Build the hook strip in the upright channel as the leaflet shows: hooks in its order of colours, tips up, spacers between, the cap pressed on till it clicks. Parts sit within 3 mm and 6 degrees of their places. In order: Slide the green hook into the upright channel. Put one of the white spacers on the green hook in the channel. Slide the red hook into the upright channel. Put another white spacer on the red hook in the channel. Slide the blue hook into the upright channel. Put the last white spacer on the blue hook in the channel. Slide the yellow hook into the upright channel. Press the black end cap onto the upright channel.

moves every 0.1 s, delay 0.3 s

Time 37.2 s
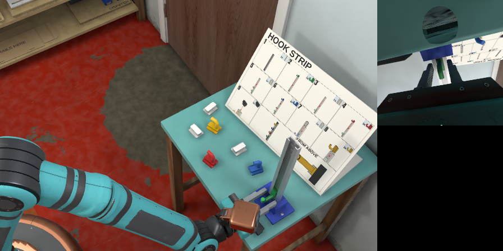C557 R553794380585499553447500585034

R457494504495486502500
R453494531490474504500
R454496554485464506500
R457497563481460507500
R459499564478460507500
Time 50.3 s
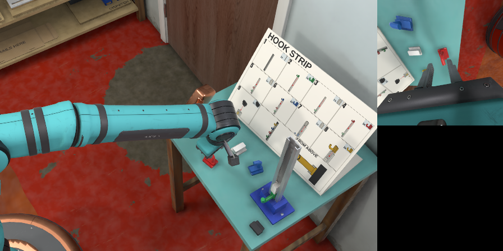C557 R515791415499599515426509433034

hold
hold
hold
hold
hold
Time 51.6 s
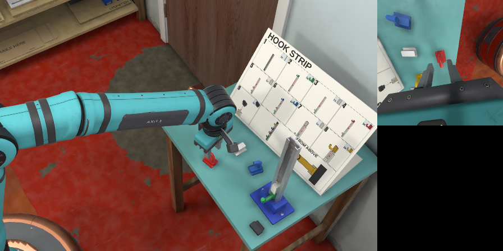C557 R513796417500600500431500428034

R498512500
R499506500
hold
R499500500500500500466
hold
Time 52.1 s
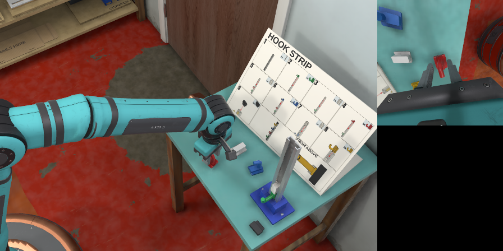C557 R513806417500600500430500428034

hold
hold
hold
hold
R499494499
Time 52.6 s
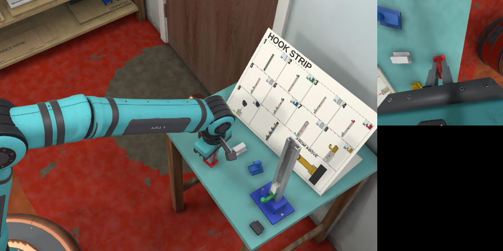C557 R513806417500600500430500428010

R500487499
R501474498505503499500
R504463498511507498500
R508451495520514497500
R512443493527519496500
R516437490533523495500
R518435488535524494500
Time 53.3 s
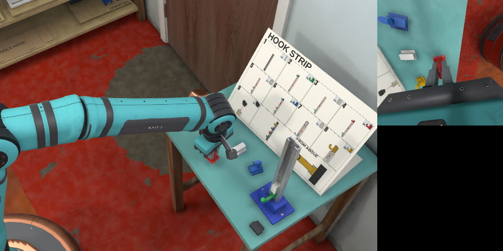C557 R514797416501600507427505431010

R520435485536525494500
R520435484536526494500
R521435481536526495500
R521435479536526495500
R522435476536526495500
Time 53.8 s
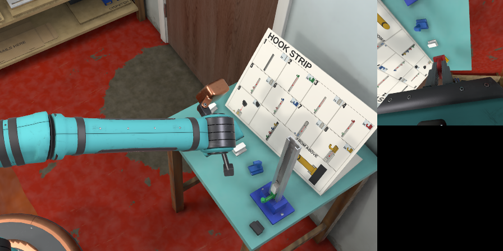C557 R521772412516586548412534468010

R523437474536527496500
R523437472536527496500
R524439469536526497500
R525442466536526497500
R526446462536526498500
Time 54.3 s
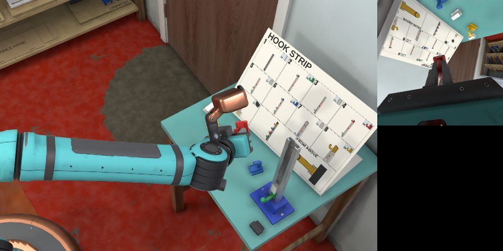C557 R531745403544552573412542522010

R529451460536526498500
R530459459534526499500
R532473464529523500500
R530487471523519501500
R524500484514513501500
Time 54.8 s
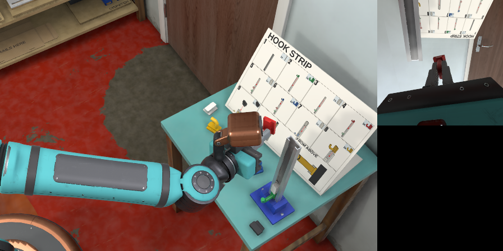C557 R542722389571513569430520568010

R516507495
R509508501
hold
hold
hold
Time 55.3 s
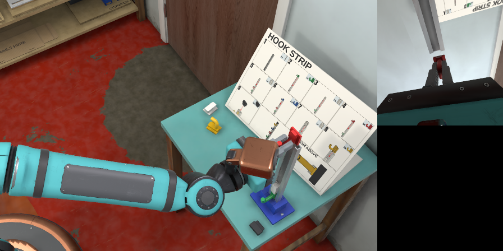C557 R552718380584498554446500584010

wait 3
R498501500
R498502500
R498504500
R499506500
R499507500
R499507500
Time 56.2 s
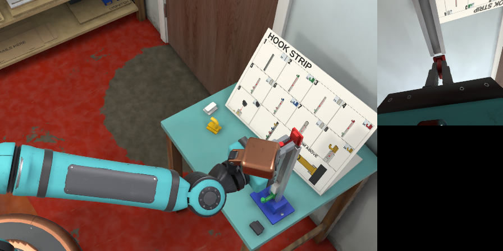C557 R553720380584498554446500584010

R498505500
hold
hold
hold
R499506499
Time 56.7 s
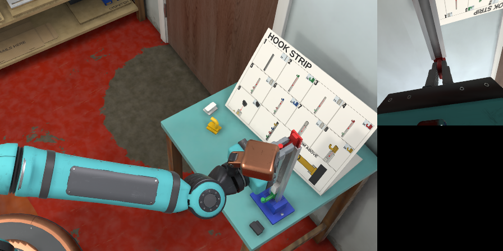C557 R553722380584498554446500584010

R499513499
R499527499
R498540500
R499552500
R499560500
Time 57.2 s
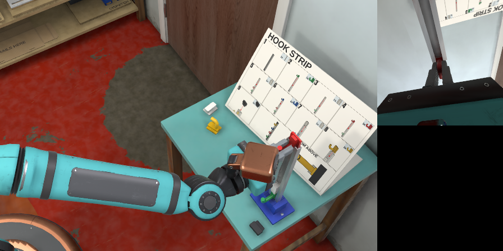C557 R553725380584498554446500584010

R499563500
R499565500
R499565500500499500500
R499563500
R498555499
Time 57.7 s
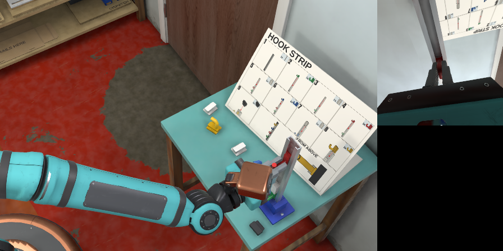C557 R553747380584498554446500584010

R498546499
R499532500
R499521500500500500524
R499511500
hold
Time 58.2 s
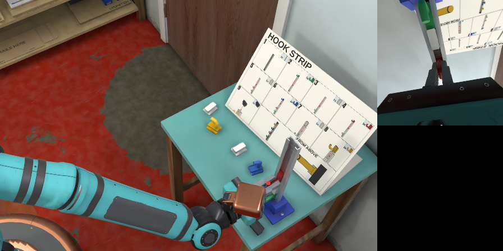C557 R553770380584498554446500584010

hold
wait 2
R494499497
R488499493
R475497485
R465498483499498501500
